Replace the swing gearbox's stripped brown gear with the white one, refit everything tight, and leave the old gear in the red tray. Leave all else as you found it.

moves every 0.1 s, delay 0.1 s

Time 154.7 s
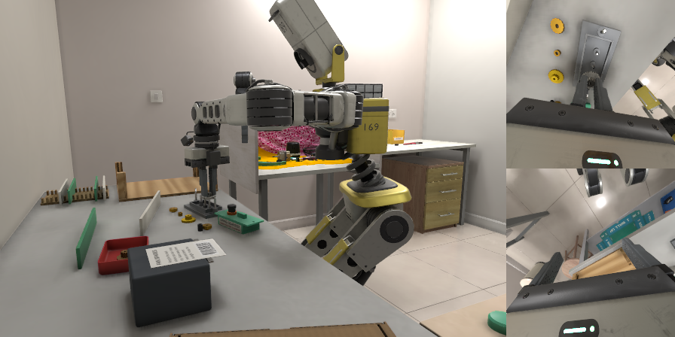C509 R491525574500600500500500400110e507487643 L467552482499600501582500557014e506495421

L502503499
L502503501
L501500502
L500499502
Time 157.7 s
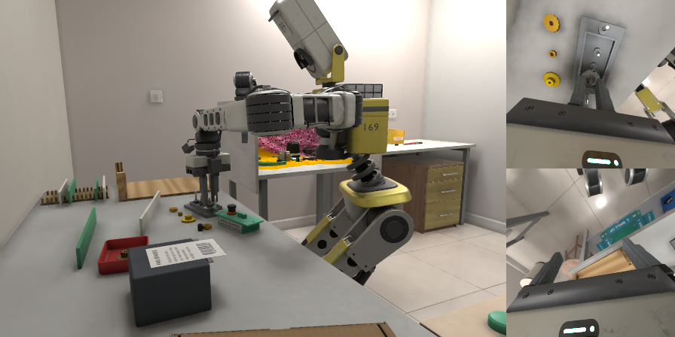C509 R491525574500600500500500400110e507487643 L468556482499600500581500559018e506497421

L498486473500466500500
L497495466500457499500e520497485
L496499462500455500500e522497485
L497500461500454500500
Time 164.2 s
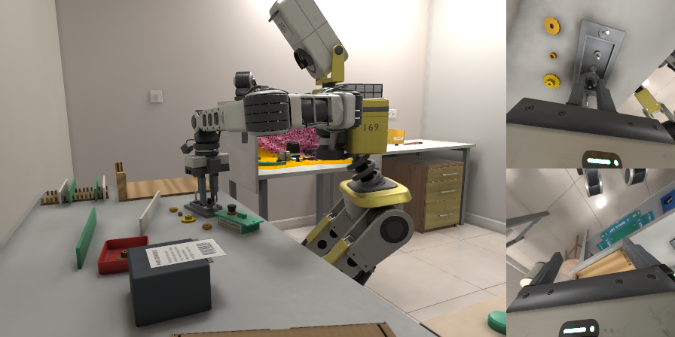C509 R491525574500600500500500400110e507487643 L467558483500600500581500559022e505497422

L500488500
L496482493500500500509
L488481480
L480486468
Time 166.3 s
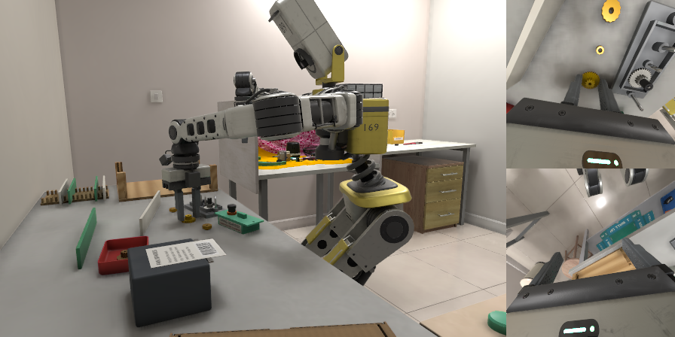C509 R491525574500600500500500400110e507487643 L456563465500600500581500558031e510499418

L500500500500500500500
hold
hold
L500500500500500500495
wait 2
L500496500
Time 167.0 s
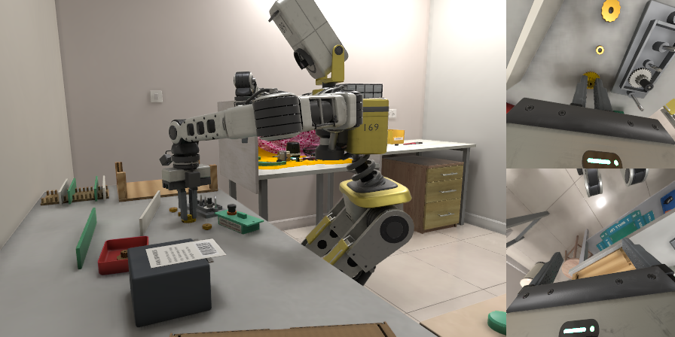C509 R491525574500600500500500400110e507487643 L456563465500600499582500558013e510499418

L500491500
L500479500
L501468503
L505466514
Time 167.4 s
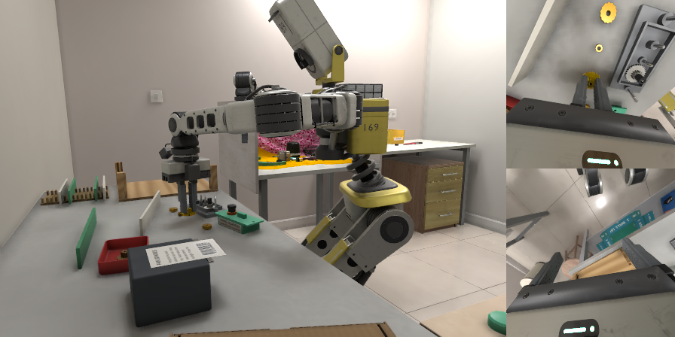C509 R491525574500600500500500400110e507487643 L456557465500600500582500558013e510498417

L509473526
L513485537
L515495543
L513500537e484495516
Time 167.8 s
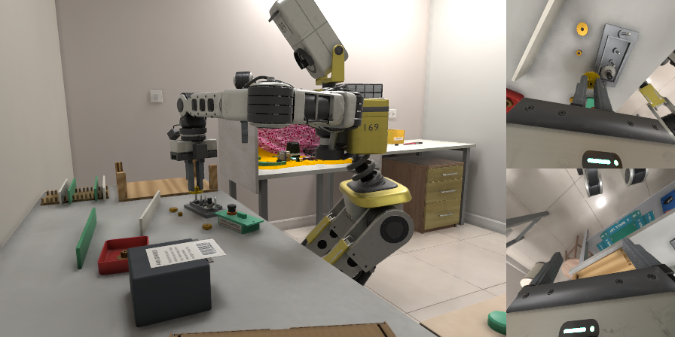C509 R491525574500600500500500400110e507487643 L461547478500600499582501558013e506494421

L510501527
L505500514
hold
L500500500
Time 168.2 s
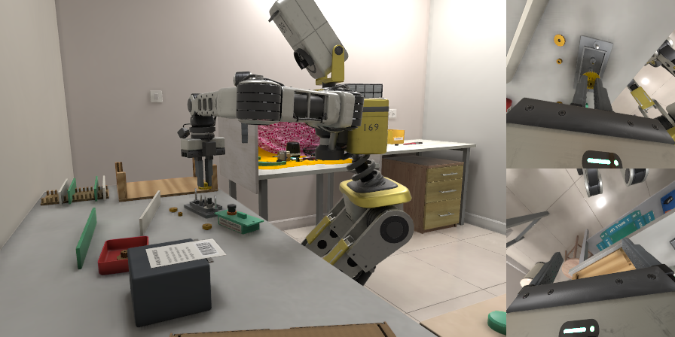C509 R491525574500600500500500400110e507487643 L464547488500600499582501558013e501492426

hold
L500502500
L500510499
L500517499501499500500
L499517499
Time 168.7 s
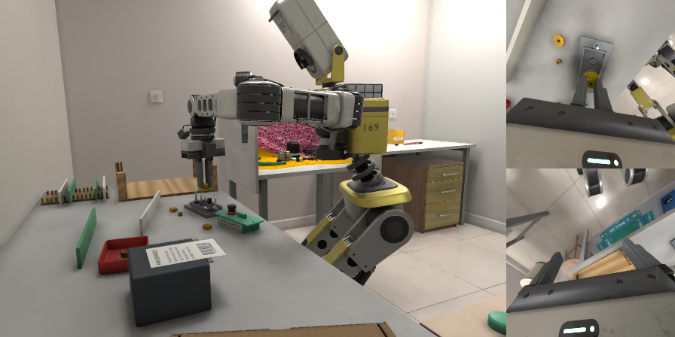C509 R491525574500600500500500400110e507487643 L464549488500600499582500558013e501493426

L500512500
L500506500
hold
hold
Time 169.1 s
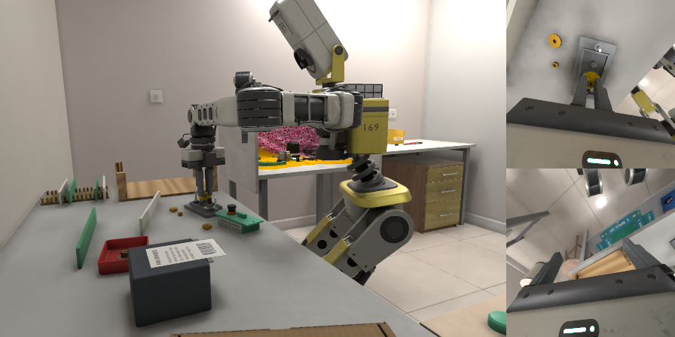C509 R491525574500600500500500400110e507487643 L464554488500600500581500558013e501496425

hold
L500506500
L500511500
L500512500
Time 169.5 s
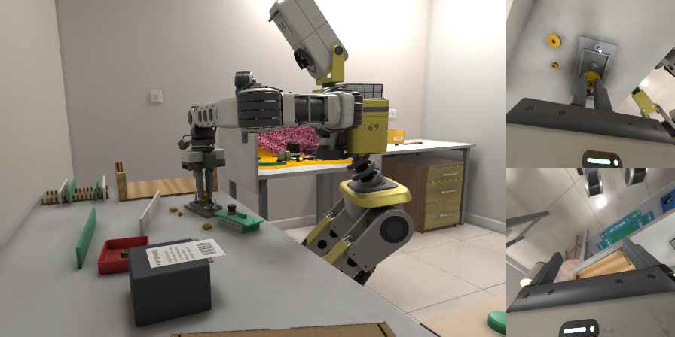C509 R491525574500600500500500400110e507487643 L464556488500600500581500558013e501496425

L500509500
hold
hold
L500501500500500500511
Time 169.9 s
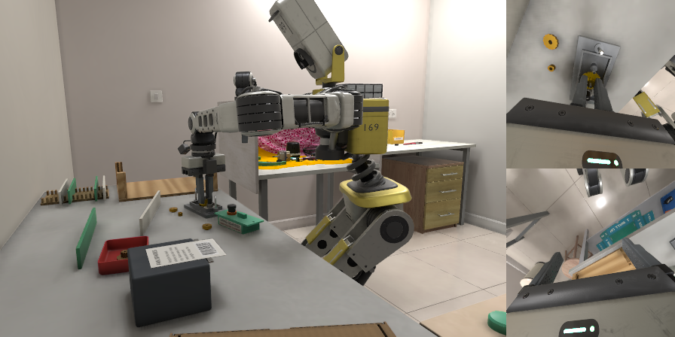C509 R491525574500600500500500400110e507487643 L464559488500600500581500558013e501498426

hold
hold
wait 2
L500495500
L498488499500500500503
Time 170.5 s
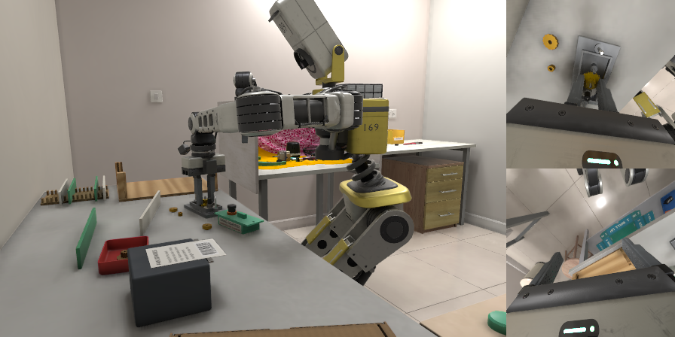C509 R491525574500600500500500400110e507487643 L464559488500600500581500558024e501498426

L490479494
L480475487
L470486479
L464502475
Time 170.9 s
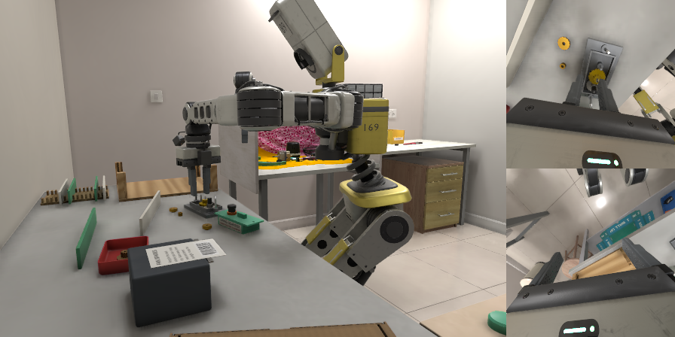C509 R491525574500600500500500400110e507487643 L460551485500600500581500558027e501495425

L473515482
L487520491
L496514497
L499505499
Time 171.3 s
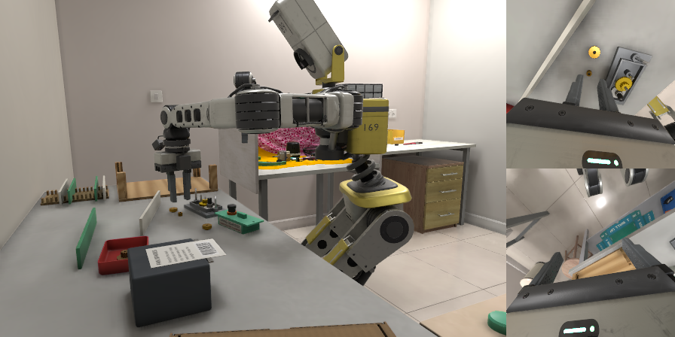C509 R491525574500600500500500400110e507487643 L449555477500600500581500558027e500497426

L500501500
hold
L500502500
L500508501
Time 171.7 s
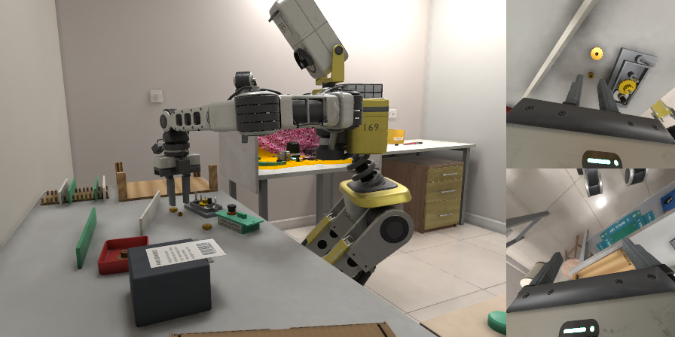C509 R491525574500600500500500400110e507487643 L449557477500600500581500558027e500497426

L500515501
L500518500
L500517500
L500510500
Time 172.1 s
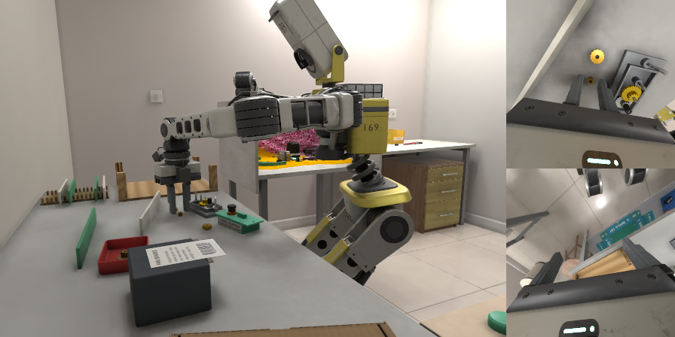C509 R491525574500600500500500400110e507487643 L449563477500600500581500558027e500500427

L500503500
hold
L500500500499500500479
hold
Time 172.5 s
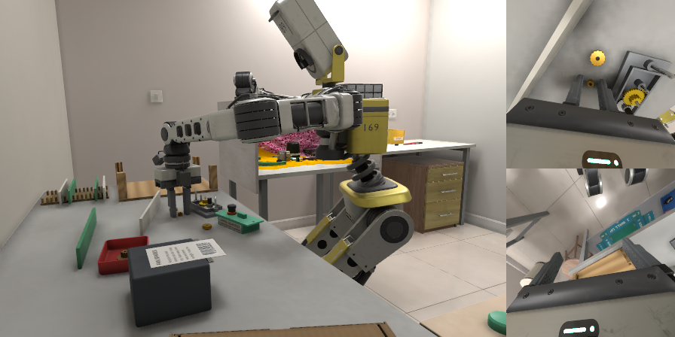C509 R491525574500600500500500400110e507487643 L449565477500600500581500558025e500501427

L500501500500500500500
hold
hold
L500501500500500500504
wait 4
L500497500
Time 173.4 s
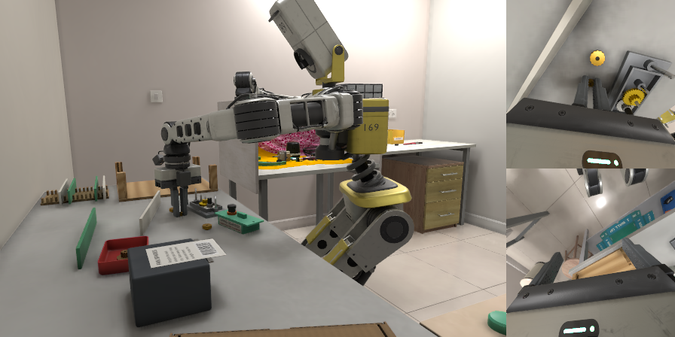C509 R491525574500600500500500400110e507487643 L449565477500600500581500558010e500501427

L500492500
L500480500e500488499
L501471501
L508467505
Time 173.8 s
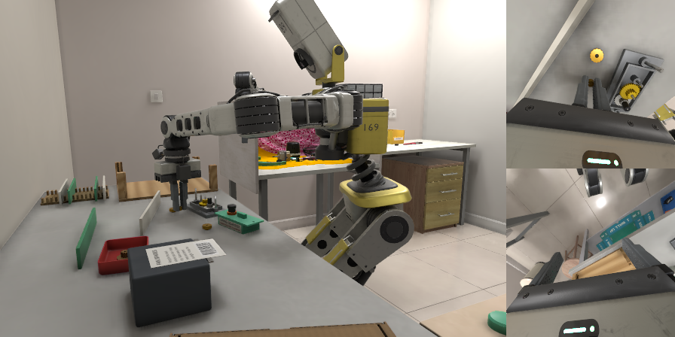C509 R491525574500600500500500400110e507487643 L449559477500600500581500558010e500499427

L516471511
L525482518
L531493522
L528499519
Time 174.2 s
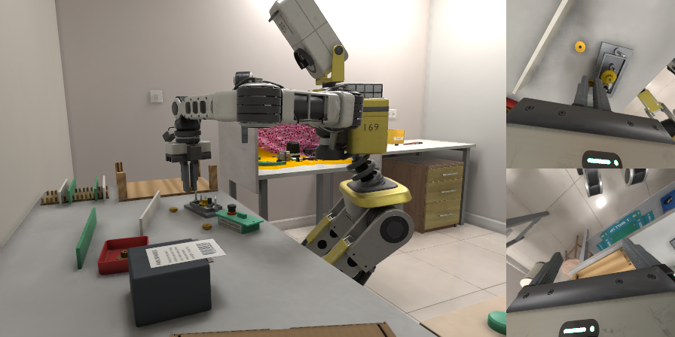C509 R491525574500600500500500400110e507487643 L457549483499600500581501558010e501494426

L520500513
L510501507
hold
L500500500
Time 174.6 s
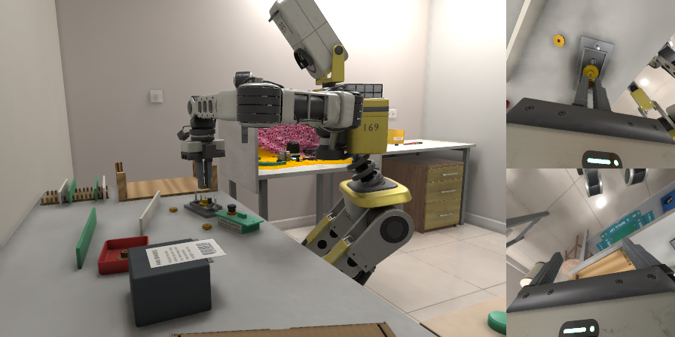C509 R491525574500600500500500400110e507487643 L464549488500600500581500558010e501493426

hold
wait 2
L500507500
L499514500
L500516500
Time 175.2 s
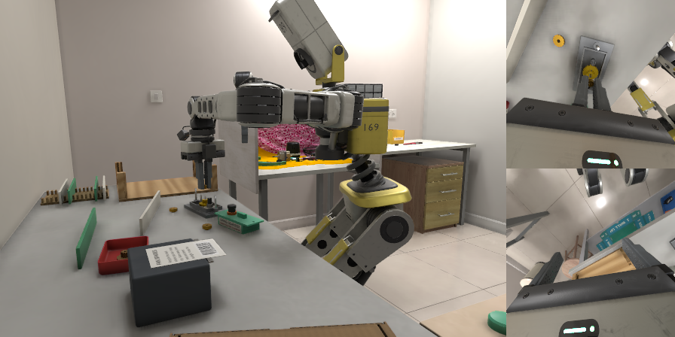C509 R491525574500600500500500400110e507487643 L464550488500600500581500558010e501494426

L500514500
L500511500
L500508500
L500505500
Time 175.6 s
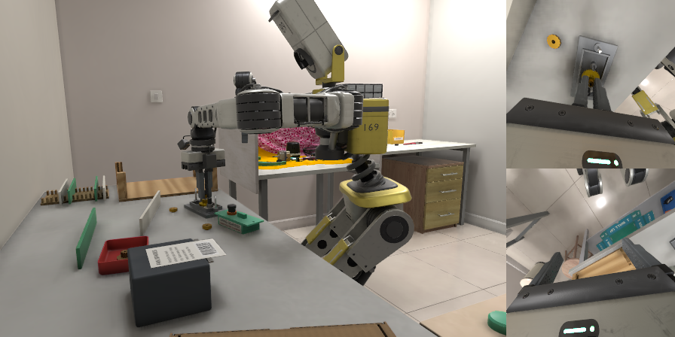C509 R491525574500600500500500400110e507487643 L464556488500600500581500558010e501497426

hold
hold
L500502500500500499512
hold
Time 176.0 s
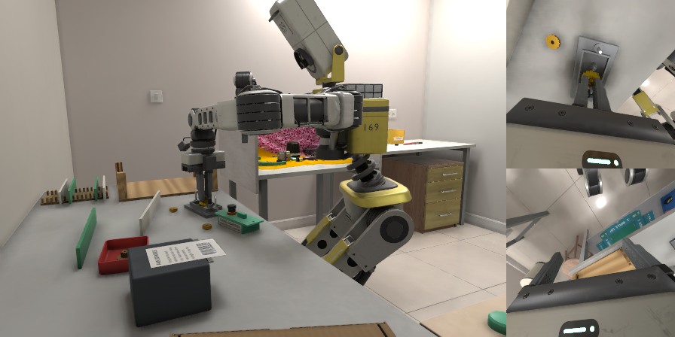C509 R491525574500600500500500400110e507487643 L464557488500600500581500558010e501497426

hold
hold
L500496500
L500491500
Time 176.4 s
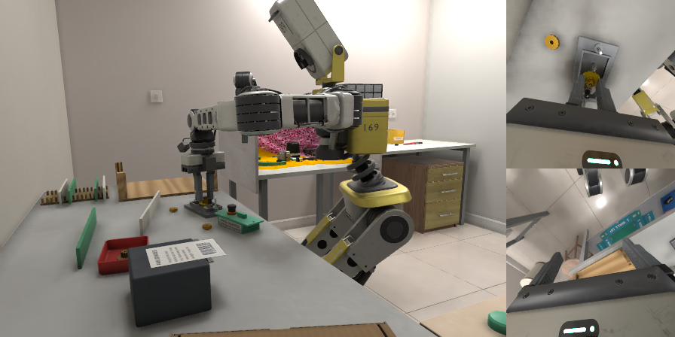C509 R491525574500600500500500400110e507487643 L464557488501600500581500558022e501497426

L504485494500500500509
L511480483
L519483472500499500500
L525492464500498500500
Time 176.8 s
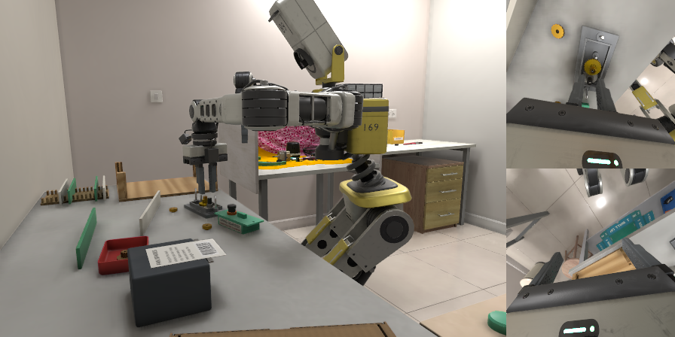C509 R491525574500600500500500400110e507487643 L467550483500600500581500559022e504495423

L529498459500498500500e543497469
L530500457500498500500
L530500458500498500500
L529501458500498499500
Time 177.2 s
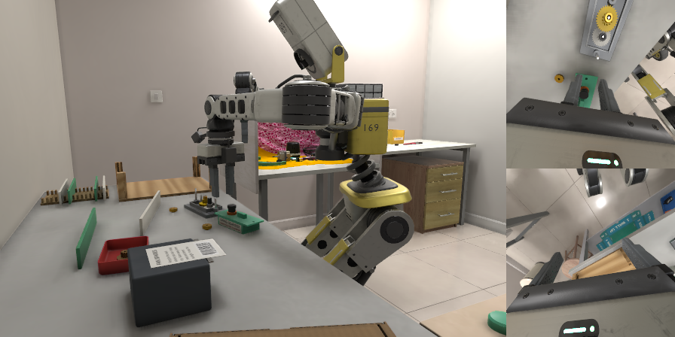C509 R491525574500600500500500400110e507487643 L480549465500600500579500561031e522494410

L525501463500498499500
L520500471
L513500482499499500500
hold
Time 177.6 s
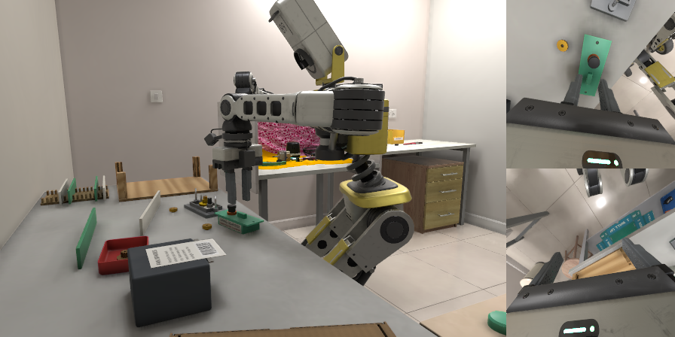C509 R491525574500600500500500400110e507487643 L490549451500600501578500563031e542496403

L501500499
hold
hold
L499509500
L499518500
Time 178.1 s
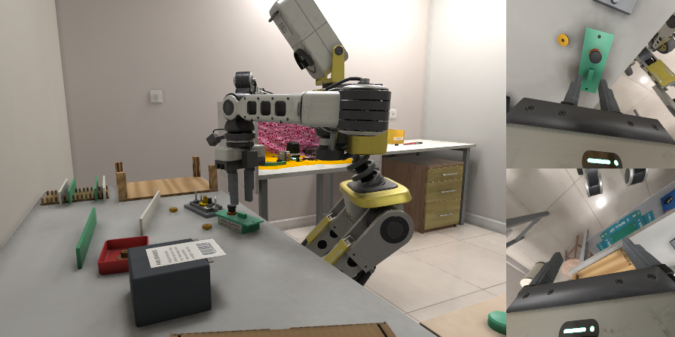C509 R491525574500600500500500400110e507487643 L491549450500600500577500563031e545497402

L499521500
L500518500
L500511500
hold
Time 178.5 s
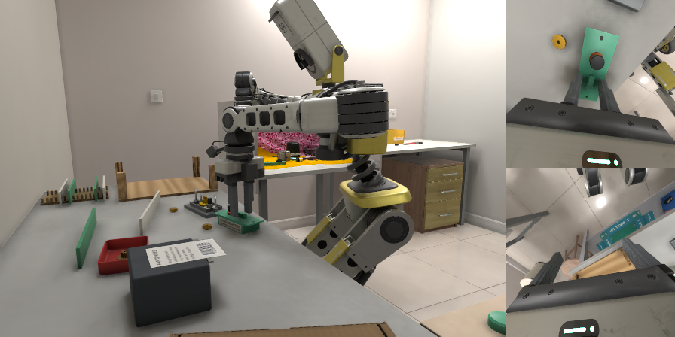C509 R491525574500600500500500400110e507487643 L490557450500600500577500563031e544498402

hold
L500500500500499500475
hold
hold
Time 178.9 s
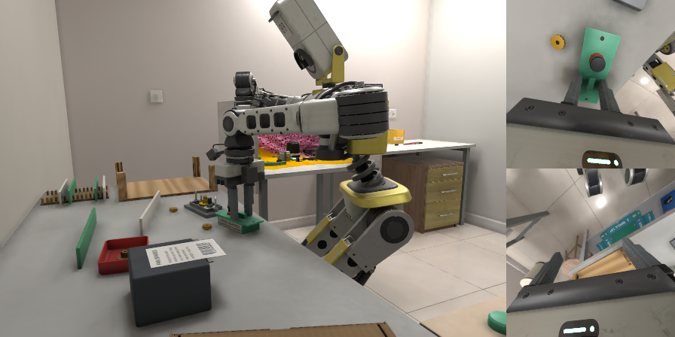C509 R491525574500600500500500400110e507487643 L490558450500600500577500564020e544498402

hold
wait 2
L501496500
L501491500
L500479500
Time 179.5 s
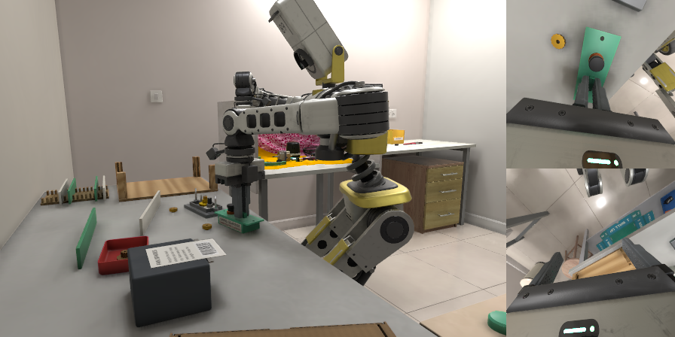C509 R491525574500600500500500400110e507487643 L491557450500600500577500564009e545498402

L497468501
L489466508500501500500
L478472516500502500500
L468484523500502500500e458489512
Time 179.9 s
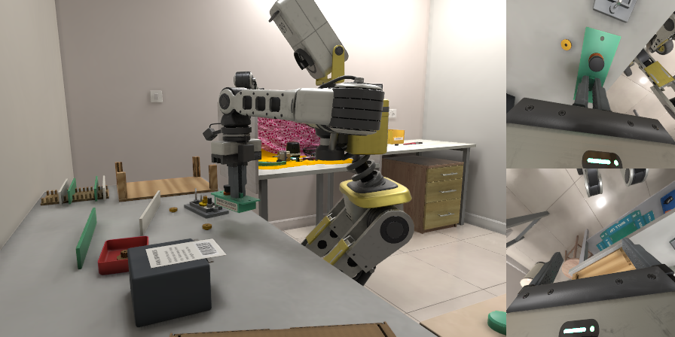C509 R491525574500600500500500400110e507487643 L487544452500600500578500563009e542496403

L462495527500502500500
L459500529500502500500
L459501530500502500500
L460500529500502501500
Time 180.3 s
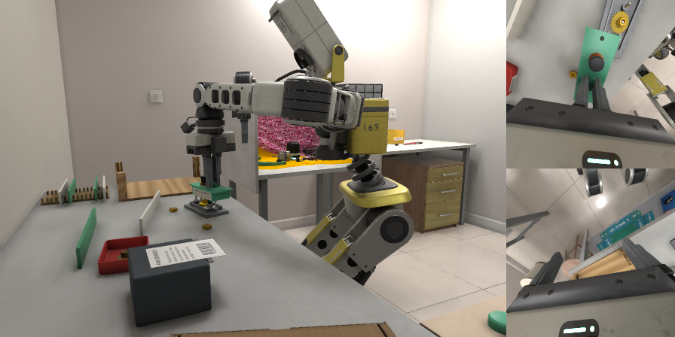C509 R491525574500600500500500400110e507487643 L471542464501600500579500561009e522492410

L462500528501502501500
L468500523501502500500
L477500516
L488499508500501501500
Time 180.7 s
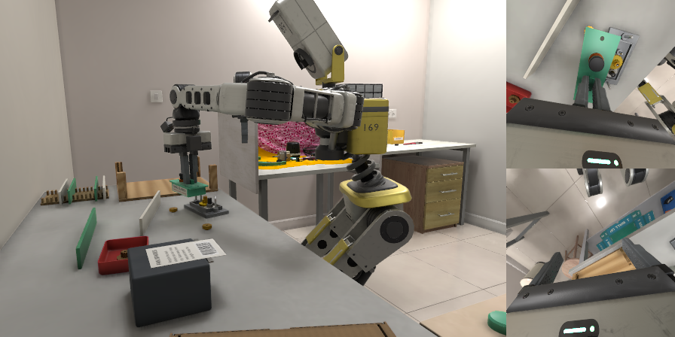C509 R491525574500600500500500400110e507487643 L456542475501600500581499558009e506492421

hold
hold
L500500500
L501500501
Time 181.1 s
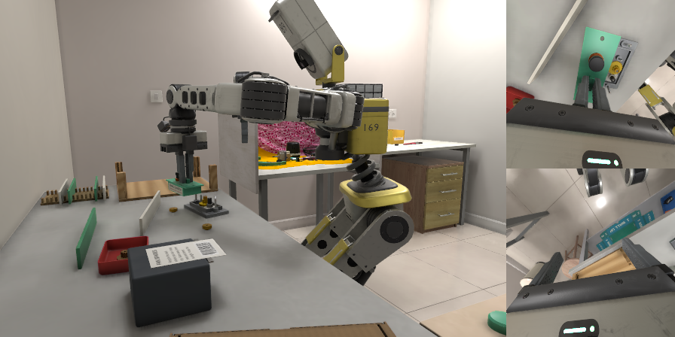C509 R491525574500600500500500400110e507487643 L454542476500600500582500558009e503491424

L509500506
L517500511
L523500516
L524501517
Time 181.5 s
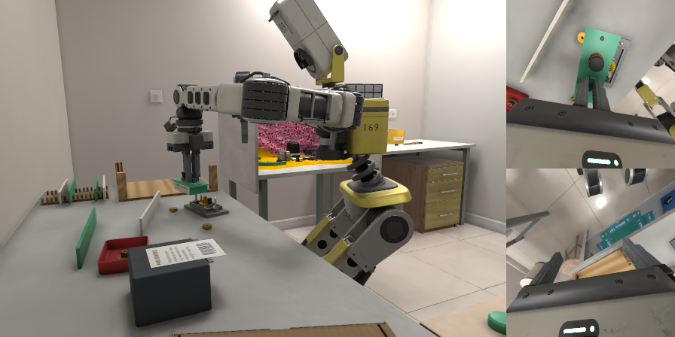C509 R491525574500600500500500400110e507487643 L459542479500600500581500558009e504492423

L519505514
L513510509
L506514504
L501515501e500502500
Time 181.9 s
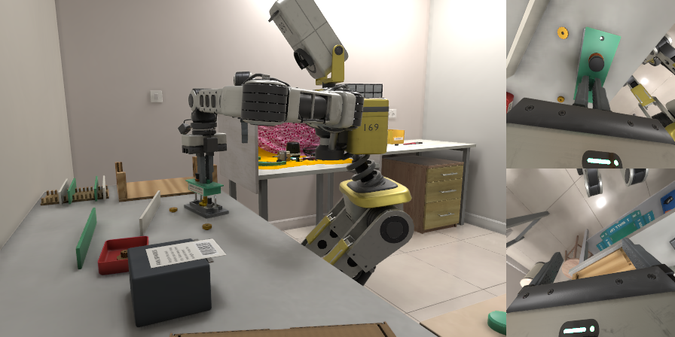C509 R491525574500600500500500400110e507487643 L466545485500600500582500558009e504492423

L500515500
L500514500
L500513500
L500511500
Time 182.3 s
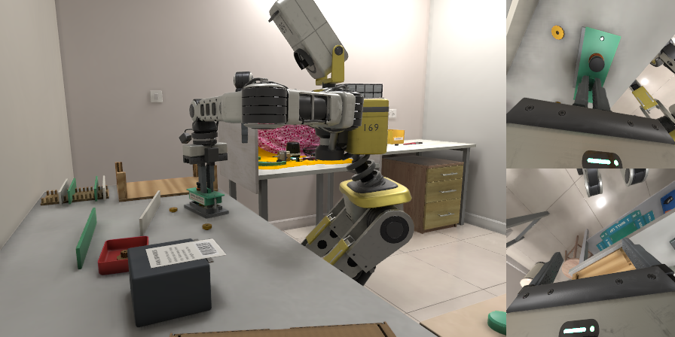C509 R491525574500600500500500400110e507487643 L466551485500600500581500558009e504494423

L500506500
hold
hold
L500503500500500500511
hold
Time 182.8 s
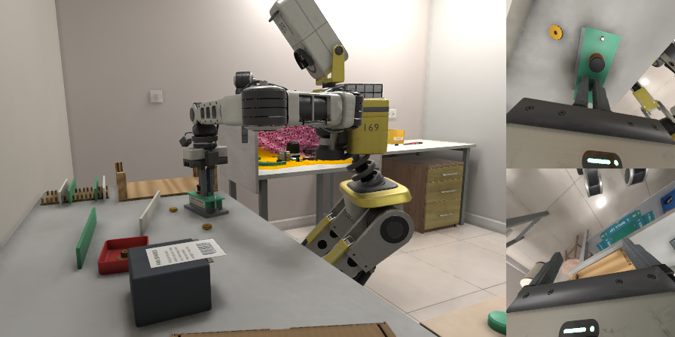C509 R491525574500600500500500400110e507487643 L466553485500600500581500558009e504495423

hold
hold
L500498500
L500491500
L501484492500500500518
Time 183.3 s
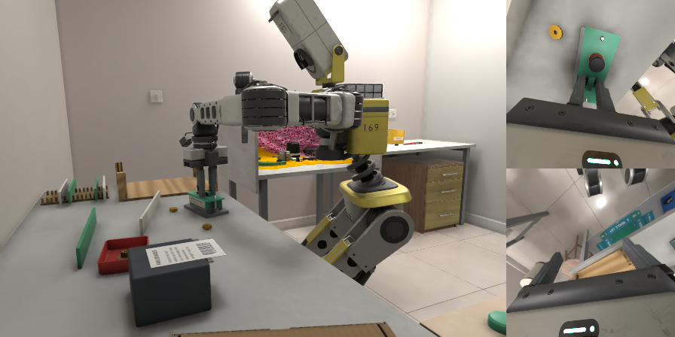C509 R491525574500600500500500400110e507487643 L466553485500600500581500558020e504495423

L502481479
L504485465
L505493455
L506498451
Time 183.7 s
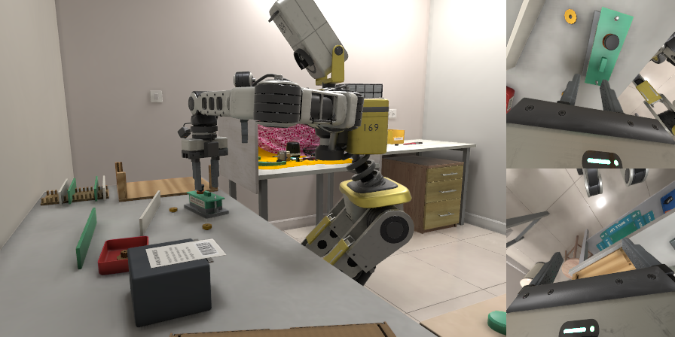C509 R491525574500600500500500400110e507487643 L467546474500600500581500558038e510493418

L506500450
L506506454
L505517460
L503523472
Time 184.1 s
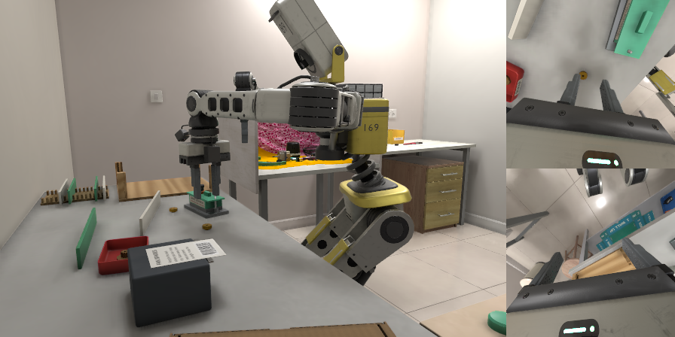C509 R491525574500600500500500400110e507487643 L470548453500600500582500558038e525495408

L501524486
L500518496
L500509500
hold
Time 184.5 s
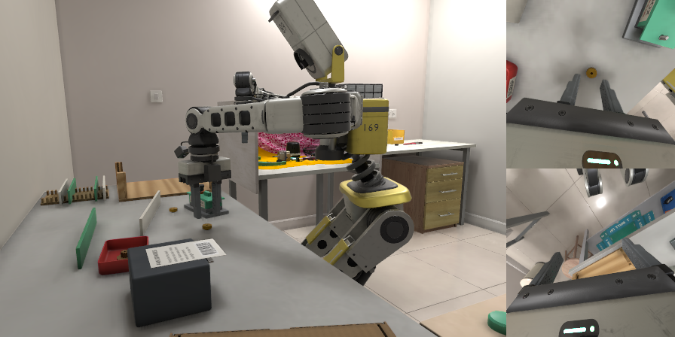C509 R491525574500600500500500400110e507487643 L471556447500600500582500558038e530498406

hold
hold
L501507500
L501515500500500501500e501500499
L501518500
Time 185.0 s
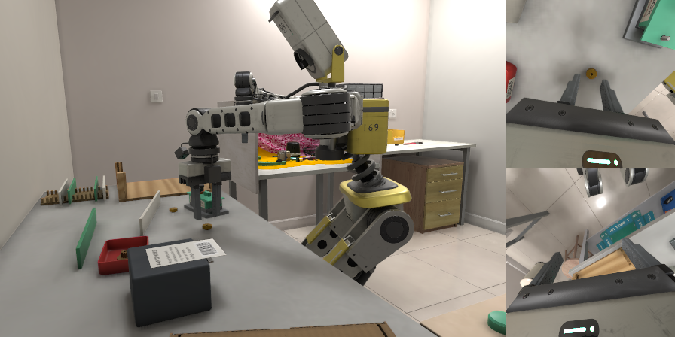C509 R491525574500600500500500400110e507487643 L471558448500600500582500558038e530498406

L500516500
L500510500
hold
hold
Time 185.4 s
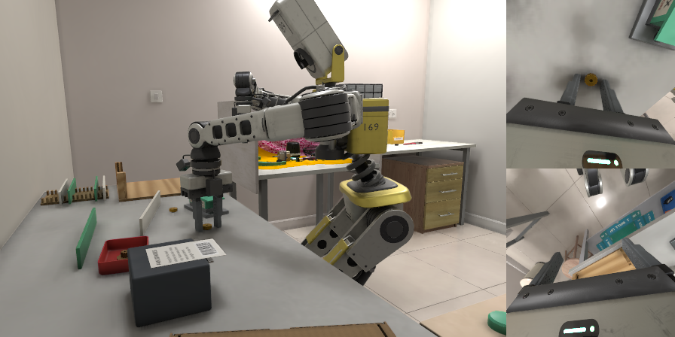C509 R491525574500600500500500400110e507487643 L471564448500600500581500558038e530499406

L500500500500499500462
hold
L500500500500500500500
hold
hold
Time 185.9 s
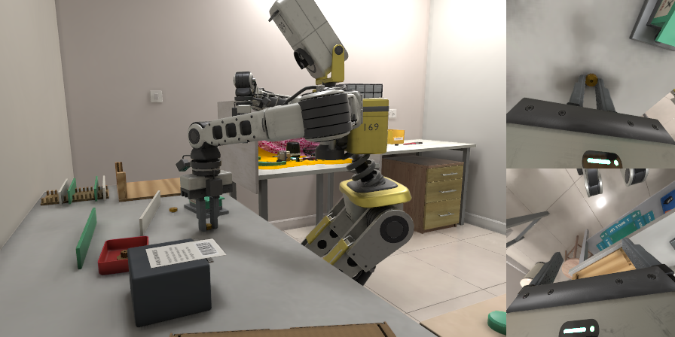C509 R491525574500600500500500400110e507487643 L471564448499600500581500558020e530499406

hold
L500497500
L500491500
L500478500
L500466501
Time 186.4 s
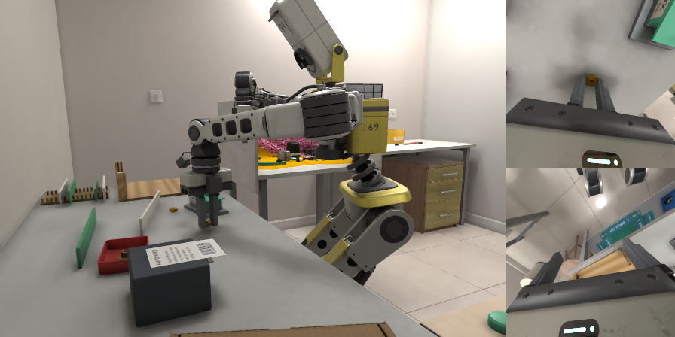C509 R491525574500600500500500400110e507487643 L471561448499600500581501558020e530498406

L501462504500498500500
L501464509500493500500
L501475515500477499500
L501488519500460499500
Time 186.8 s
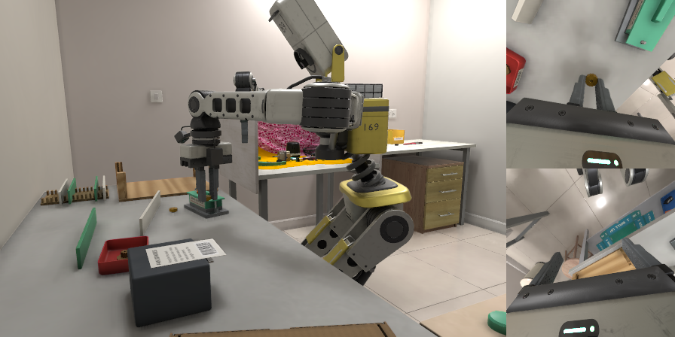C509 R491525574500600500500500400110e507487643 L471546450499600500575501566020e530495406

L502496523500453500500e486494507
L503499526500452500500e485495507
L503500527500452500500e484497508
L502501527500452500500e483497509
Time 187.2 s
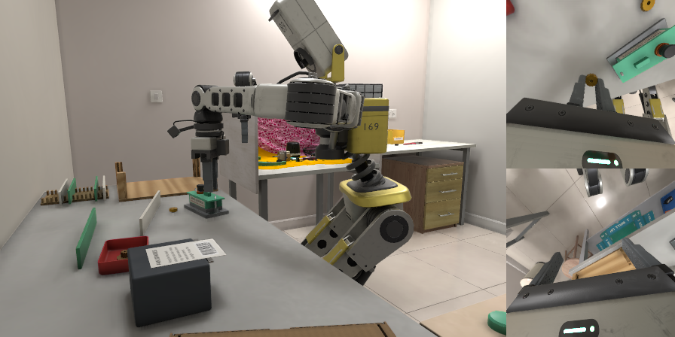C509 R491525574500600500500500400110e507487643 L472544461500600499516501599020e524493409

L502500527500451500500e482495511
L502499527500452500500
L502500525501455500500
L502500522501461500500
